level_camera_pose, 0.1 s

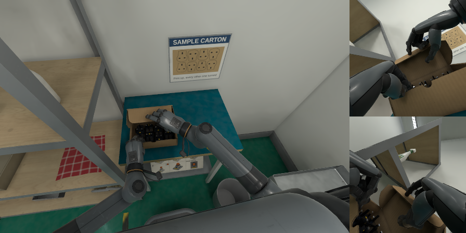R -90 544 390, -66 53 54, -56 -82 11, 34, tips 17 12 123, 27 80 125, 6 44 75, -13 39 68. L -152 624 334, 1 61 79, 26 76 -59, 0, tips 12 -56 116, 23 -37 119, 6 -48 65, -14 -43 56. Base. Head -12 53. Camera 1497, 0 80 60, 100 0 0
R478636347434553554444418511034t500500500i500500500m500500500r500500500 L462656334501561579526576441000t500500500i500500500m500500500r500500500 B500500500 E500500

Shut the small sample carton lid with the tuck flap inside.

R477637347434554552445418516034t500500501i500498500m500500501 L462658333501562579525576440000t509483491i498521484m500502499
